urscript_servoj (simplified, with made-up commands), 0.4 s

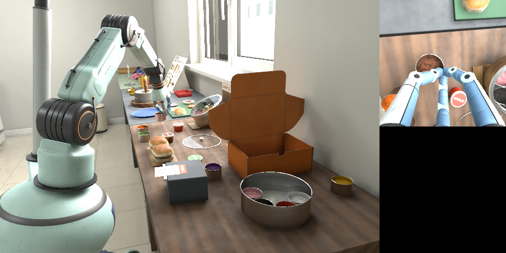R joints -45 37 78 -14 39 103, 466 463 73, 25 21 -95, 63 -78 0, 0, tips 0 -8 146, 6 4 146, -5 4 146. Torso joints 167. Base. Camera -127 -826 444, 47 83 -30, 86 -51 -5
servoj([-0.7772, 0.6535, 1.3582, -0.2511, 0.6728, 1.8046])
rq_move(255)
set_thumb([0.000, -0.008, 0.146])
set_index([0.006, 0.004, 0.146])
set_middle([-0.005, 0.004, 0.146])
set_torso([0.167])
set_base([0.000, 0.000, 0.0000])

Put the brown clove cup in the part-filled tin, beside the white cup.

servoj([-0.7790, 0.6418, 1.3514, -0.2457, 0.6917, 1.7991])
rq_move(226)
set_thumb([0.000, 0.010, 0.135])
set_index([-0.016, -0.009, 0.129])
set_middle([0.016, -0.010, 0.129])
